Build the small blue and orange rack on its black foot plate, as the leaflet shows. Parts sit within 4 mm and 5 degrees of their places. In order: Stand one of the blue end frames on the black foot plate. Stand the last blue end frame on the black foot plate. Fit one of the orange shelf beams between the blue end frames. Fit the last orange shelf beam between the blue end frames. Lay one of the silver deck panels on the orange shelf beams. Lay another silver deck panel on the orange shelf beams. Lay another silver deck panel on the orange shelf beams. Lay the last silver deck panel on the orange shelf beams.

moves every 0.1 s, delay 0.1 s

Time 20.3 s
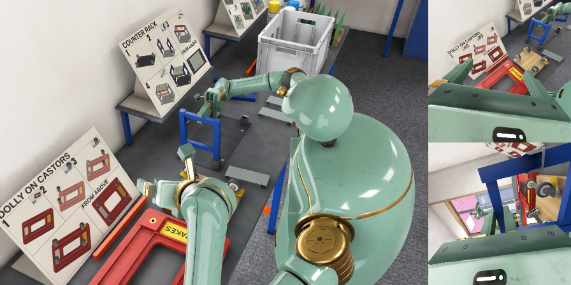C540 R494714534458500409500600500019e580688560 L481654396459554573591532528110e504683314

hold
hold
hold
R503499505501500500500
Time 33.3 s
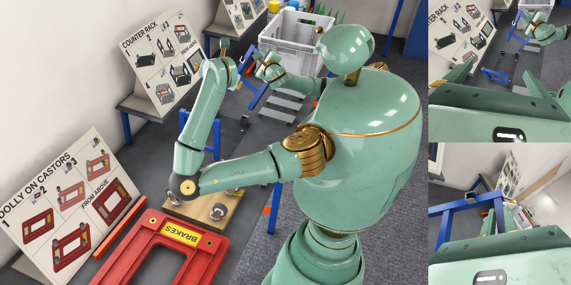C540 R548689613475505597542410516017e617714596 L509654509499554584593532480110e489683425

R453503485509488483500e478472508
R455505487509489485500e480472506
R461507490507490486500
R467509492506491487500
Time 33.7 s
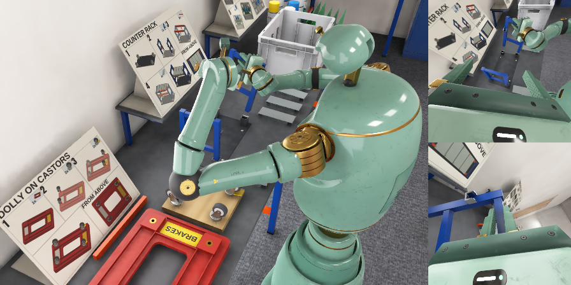C540 R529691607460500592518402507017e608704598 L509654509499554584593532480110e489683425

R475510494505492489500
R483510496505493492500
R490511498503495494500
R496511499502497496500
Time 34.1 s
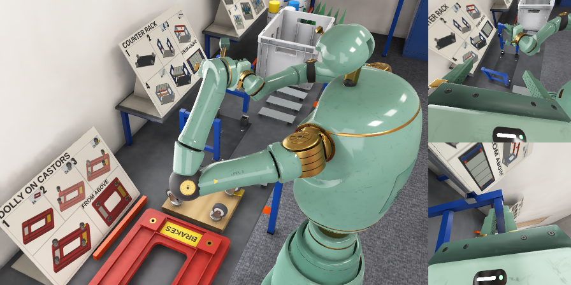C540 R519696605451499587503400501017e605699599 L509654509499554584593532480110e489683425

R499508499
R500504500501500499500
hold
hold
